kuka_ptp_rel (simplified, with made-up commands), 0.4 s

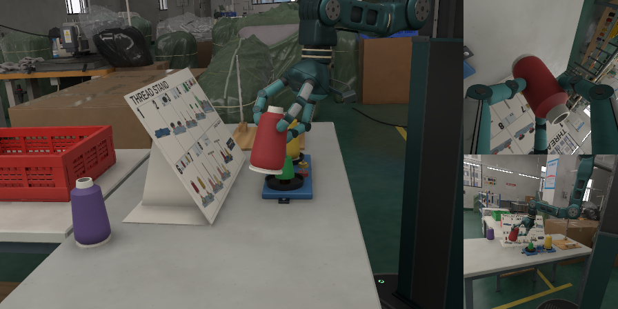R joints -6 -3 103 0 -94 -2, 475 46 926, 72 10 -69, 68 10 72, 56, tips 0 -34 152, 33 19 152, -32 18 152. Torso joints 834. Base. Camera 941 764 1145, -43 -85 -30, -88 47 -6

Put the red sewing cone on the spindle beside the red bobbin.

PTP_REL {A1 15.97, A2 -4.17, A3 13.79, A4 -1.20, A5 -9.32, A6 -39.13}
GRIP(40.4)
SET_thumb({thumb_x 0.0, thumb_y -1.2, thumb_z 0.6})
SET_middle({middle_x -0.1, middle_y 1.1, middle_z 0.5})
